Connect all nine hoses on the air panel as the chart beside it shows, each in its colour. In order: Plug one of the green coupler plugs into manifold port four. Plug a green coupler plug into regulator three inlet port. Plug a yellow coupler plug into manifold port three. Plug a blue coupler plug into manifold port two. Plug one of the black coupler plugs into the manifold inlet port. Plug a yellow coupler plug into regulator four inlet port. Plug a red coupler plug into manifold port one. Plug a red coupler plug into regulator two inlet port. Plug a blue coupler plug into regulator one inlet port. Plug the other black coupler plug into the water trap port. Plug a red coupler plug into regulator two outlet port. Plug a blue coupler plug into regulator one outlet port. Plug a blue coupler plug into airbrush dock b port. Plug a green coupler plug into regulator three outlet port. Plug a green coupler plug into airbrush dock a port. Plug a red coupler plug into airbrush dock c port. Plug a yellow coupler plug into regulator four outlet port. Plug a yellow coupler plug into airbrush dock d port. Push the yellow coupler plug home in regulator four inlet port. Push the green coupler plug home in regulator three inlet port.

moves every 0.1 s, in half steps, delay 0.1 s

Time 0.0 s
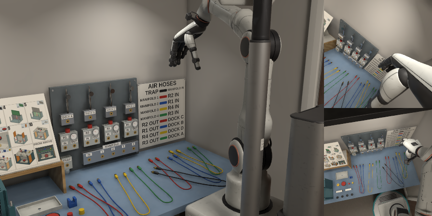C515 R525547619500600500436500577136t521485675i530648677m506649678r482650673l460647646e575519503

hold
Ri499500500m500498500
Ri497500500m500473498r500485502l500497502
Ri494500500m501437479r501441491l502469509
Ri493500499m502424446r502417458l509424494
Rm503448440r503433425l510415454
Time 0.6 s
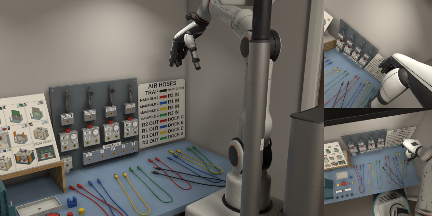C515 R525547619500600500436500577117t521484675i525648677m506597665r483604669l462624654e575519503

Rm502480459r502471437l506449436
Rm501496485l501487453
R500500500m500499491r501500493l500502483
Rr501500497l501500495
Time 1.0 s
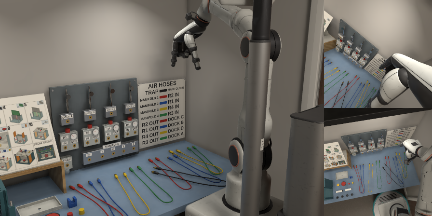C515 R525547619500600500436500577097t521484675i522643678m509562611r485557596l469554590e575519503

R501494498l501500497
R503480499r500500498l501500497e500482500
R503462499e500464500
R500452500l500501498e499456502
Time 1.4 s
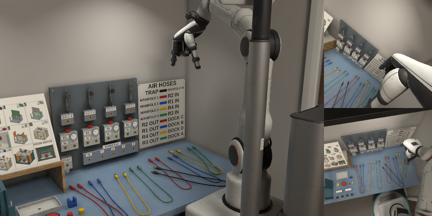C515 R525543619500600500436500577097t521484675i522643678m509562606r486557594l470554587e575516504

R500452500e498458504
R500456500e499458502
R503464499e502460496
R503476499e502466495
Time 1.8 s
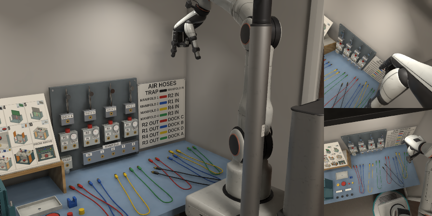C515 R525533619500600500436500577097t521484675i522643678m509562606r486557594l470555585e575506504

R501492498
hold
hold
hold
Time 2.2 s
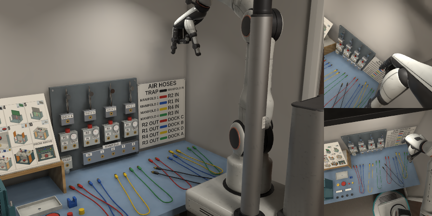C515 R525532619500600500436500577097t521484675i522643678m509562606r486557594l470555585e575504503

hold
B499503500
B497512500
B495525500
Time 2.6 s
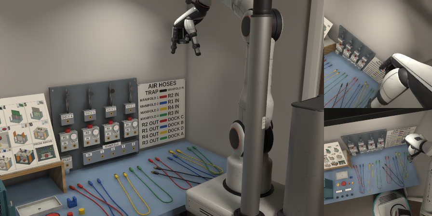C515 R525532619500600500436500577097t521484675i522643678m509562606r486557594l470555585e575504503

B492537500
B490548500
B489554500
B488558500
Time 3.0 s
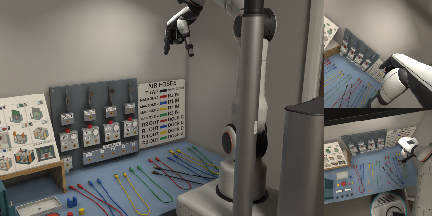C515 R513532604500600499436500577097t521484675i522643678m509562606r486557594l470555585e561504486

B487559500
B488556500
B489551500
B491543500
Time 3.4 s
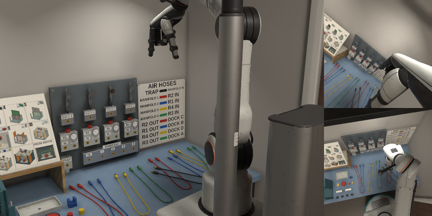C515 R497531583500600500436500577097t521484675i522643678m509562606r486557594l470555585e545504466

B493533500
R505500504 B496520500
B498508500
hold
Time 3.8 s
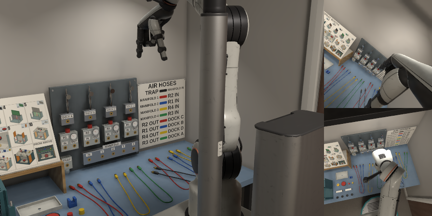C515 R489531573500600500436500577097t521484675i522643678m509562606r486557594l470555585e539504458

hold
hold
hold
hold
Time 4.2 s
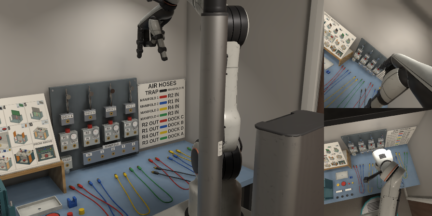C515 R489532574500600500436500577097t521484675i522643678m509562606r486557594l470555585e539504458

hold
R498510505499502502500t500503501i500499500
R492522512498504504500t500508501i500493500
R487536518499506508500t500511501i500492499
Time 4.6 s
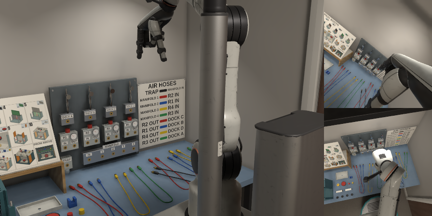C515 R488534575499600499438500578091t522488676i522639679m509562606r486557594l470555585e539504459

R485546524498508510500t500512500i500492499
R480558530496512514500t500512500i500491499
R475570537496516518500t500513500i500488500
R472586542497520521500t500513500i500487500
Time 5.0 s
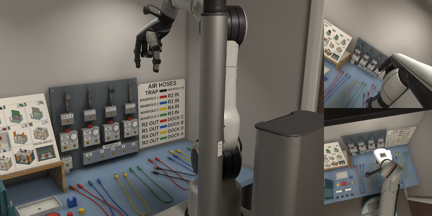C515 R484545581490599497443497582071t522502677i522628678m509562606r486557594l470555585e539504460

R471596546496524523500t500512500i500487498
R470606548494528524500t500511500i500487491
R471604544494530524500t500510496i500488484
R474606543494532524500t500509490i502488482
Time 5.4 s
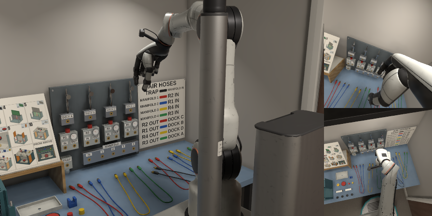C515 R476569592471596495463494593043t522520676i522606668m509562606r486557594l470555585e537504467

R477606540496532523500t501510483i502490489
R481608537495534520500t500506487i501490495
R484612536495538520500t501504489i501494499
R486612535496538518500t501508494i501494500
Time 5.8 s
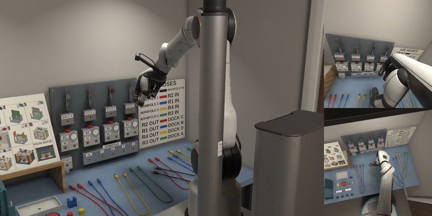C515 R470593602456590499488496599026t523530658i524594657m509562606r486557594l470555585e534505476

R491614531495540515500t502511496
R496614529495540511500t501510499
R499612526498538510500t499496501i500499499
R504616521499540508500t499498499i500496498m500500498r500501499l501500498
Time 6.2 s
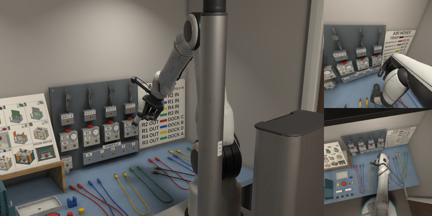C515 R469615608449586507514500599014t524541655i525591657m509562606r486557594l470555585e531507485

R510616518500542504500t500500499i499500500m500501500r500501500l501500500
R513618515502542501500t501503499i500499500m500500501r500500501
R517616512503538497500t501506499i500497499m500500499r500500499l500501499
R515606511503530497500t501503500i500501500m500500501r499500500l500501500
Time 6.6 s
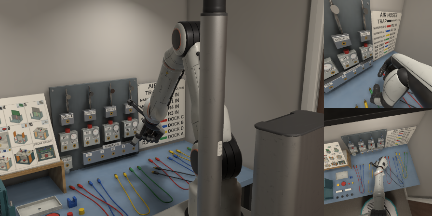C515 R471640613451585521542502591015t524539654i525590656m509562605r486557594l470555585e523513499

R506588511503518497500t500503500i500499500m500501500
R498576510t500501501i500502501m500500501r500500501l500499501
R491560509
R490542507500498500500
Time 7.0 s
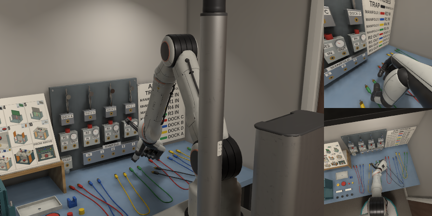C515 R472659616455585527552500585012t524543655i525590657m509562605r486557594l470555585e514522512

R495530502
R497512501502498501500
R501502498
hold
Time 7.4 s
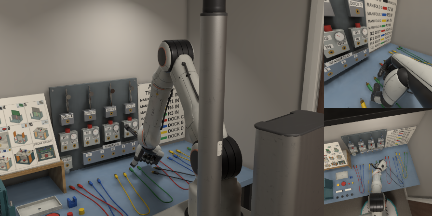C515 R471665617454585527550500586012t524543655i525591657m509562605r486557594l470555585e512527517

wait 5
R501496498
hold
hold
hold
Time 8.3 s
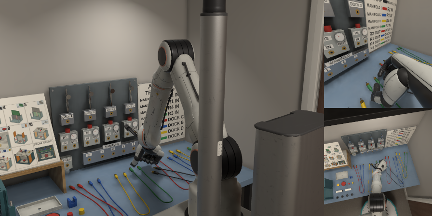C515 R471665617454585527550500586012t524543655i525591657m509562605r486557594l470555585e512527517

R503508508500502500500
R503516517
R504518520500502500500
R505516518500504500500
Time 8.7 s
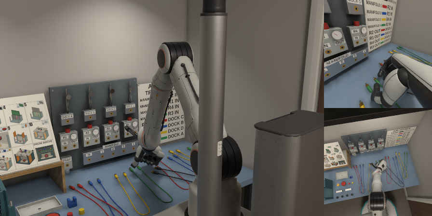C515 R471668620455585527552500586012t524543655i525591657m509562605r486557594l470555585e511530520

R503516508
R499516502
R501516498
R501516498
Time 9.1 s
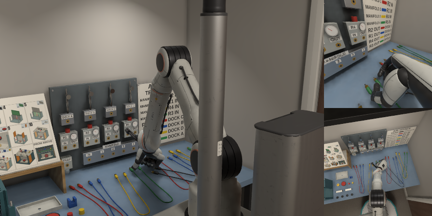C515 R471672622455585528552500585012t524543655i525591657m509562605r486557594l470555585e510533523

R501516498
R501510498
R501504498
hold
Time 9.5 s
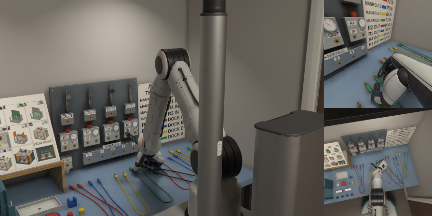C515 R471674622455585528553500585012t524543655i525591657m509562605r486557594l470555585e510534524

hold
hold
hold
hold
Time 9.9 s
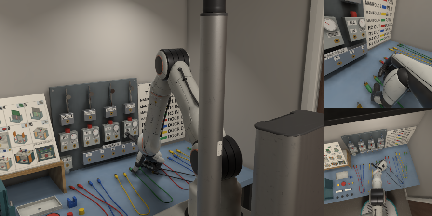C515 R471675622455585528553500585012t524543655i525591657m509562605r486557594l470555585e510534524

hold
R503500499
R503502499
R501502498
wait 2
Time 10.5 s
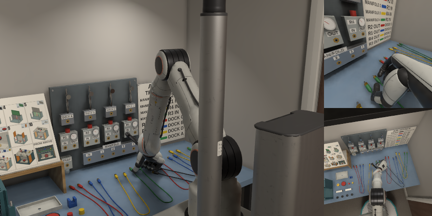C515 R472675622455585528553500585012t524543655i525591657m509562605r486557594l470555585e509535524

hold
hold
hold
hold
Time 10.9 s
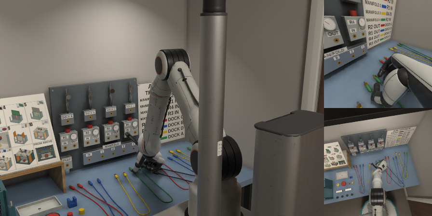C515 R471675622455585528553500585012t524543655i525591657m509562605r486557594l470555585e509535524

R501502498
R501504498
R500504500
hold
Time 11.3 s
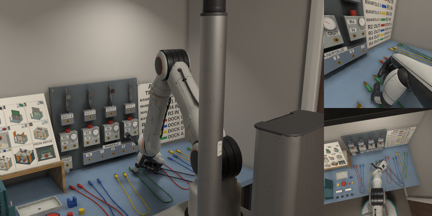C515 R472675622455585528553500585012t524543655i525591657m509562605r486557594l470555585e509535524

R501504498l501501500
Ri499500500
hold
hold
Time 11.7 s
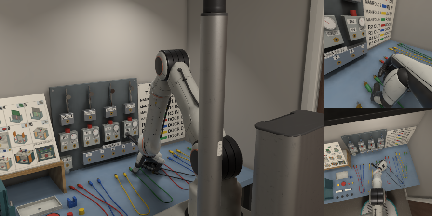C515 R471675622455585528553500585012t525543654i525590656m509561605r486557594l470556585e509535525

Rt500505500i501495500
R501502498
hold
Rt499502500i500495500
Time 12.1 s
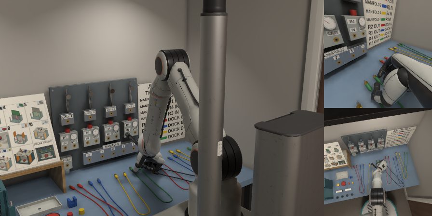C515 R471676622455585527553500585006t525547654i526586656m509561605r486557594l470556585e509535524

Rt499502500
Rt499502500i500495500
Rt499503500i500495500
Rt500502499i501497499
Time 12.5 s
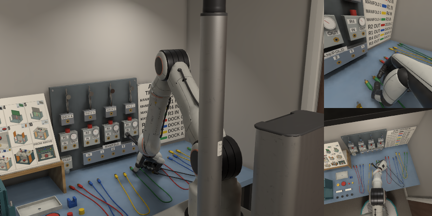C515 R471675622455585528553500585002t525548655i526582657m509561605r486557594l470556585e509535524

Rt500507497i501493496m500501497r500500496l500500497
Rt501512495i502489494m500500495l500500496
Rr500500496
Rt501510496i502490495m500500495r500500496l501501496
